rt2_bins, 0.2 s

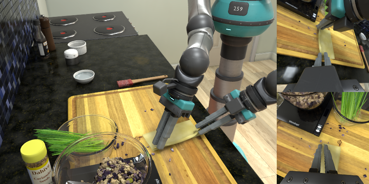R 619 -66 43, 38 -21 -90, -51 -86 -1, 9. L 517 18 45, 24 -69 -68, -54 -68 50, 8. Camera 1087 133 517, -74 -41 -53, -47 88 -2

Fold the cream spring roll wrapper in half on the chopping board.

0 125 133 142 128 128 128 199 126 133 142 128 129 128 197
